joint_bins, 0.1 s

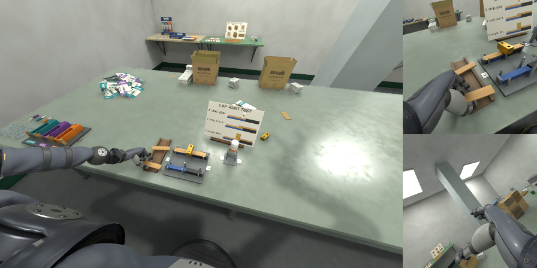R joints 96 47 -37 116 21 -90 114, 540 -278 716, 94 33 -2, 31 -88 37, 96, tips 15 -12 123, 21 106 124, 4 106 125, -13 107 122, -28 104 102. L joints 16 93 -59 109 130 -7 -18, 403 389 23, 0 -45 -89, -100 -2 1, 9, tips 15 -30 124, 16 -65 125, 7 -43 72, -10 -40 64, -21 -39 57. Torso joints 696. Base. Head 17 45. Camera 128 24 610, 67 21 -71, 30 -95 0

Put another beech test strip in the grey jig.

128 128 128 128 128 128 128 255 128 128 128 128 128 128 128 128 128 128 128 128 128 128 128 126 133 133 132 124 127 135 0 128 128 128 128 128 128 128 128 127 128 128 127 128 128 128 128 128 128 128 128 128
